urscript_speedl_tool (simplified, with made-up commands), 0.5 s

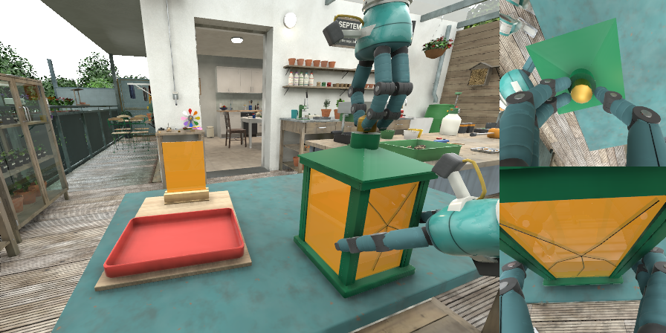R 210 191 286, -27 58 77, 94 -1 33, 126, tips 0 -78 143, 12 73 146, -12 71 147. L 187 20 345, -1 100 1, -1 -1 100, 30, tips 0 24 145, 12 -23 147, -12 -23 146. Base. Head 29 16. Camera 278, 0 28 96, 100 0 0

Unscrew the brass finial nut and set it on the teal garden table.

right: speedl(in_tool([0.000, 0.000, 0.000, 0.00, 0.00, 0.00]), a=5)
right: rq_move(17)
right: set_thumb([0.000, 0.000, 0.000])
right: set_index([0.000, 0.000, 0.000])
right: set_middle([0.000, 0.000, 0.000])
left: speedl(in_tool([-0.002, -0.002, -0.001, 0.00, -0.02, 2.17]), a=5)
left: rq_move(193)
left: set_thumb([0.000, 0.000, 0.000])
left: set_index([0.000, 0.000, 0.000])
left: set_middle([0.000, 0.000, 0.000])
set_base([0.000, 0.000, 0.000])
set_head([0.00, 0.00])
